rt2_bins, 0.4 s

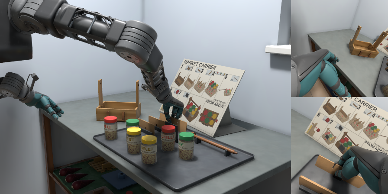R 533 -413 37, 11 11 -99, 96 -26 7, 0, tips 15 39 124, 23 53 125, 7 53 125, -10 42 56. L 192 -81 84, 40 -56 -72, -71 -69 15, 96, tips 15 12 123, 21 -106 124, 4 -106 125, -13 -107 122. Base. Camera -543 -1120 474, 76 60 -25, 62 -78 0

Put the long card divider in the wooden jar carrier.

0 127 128 148 128 128 128 254 128 128 128 128 128 128 128 128 128 128 128 128 128 128 128 128 128 128 0 128 128 128 128 128 128 128 128 128 128 128 128 128 128 128
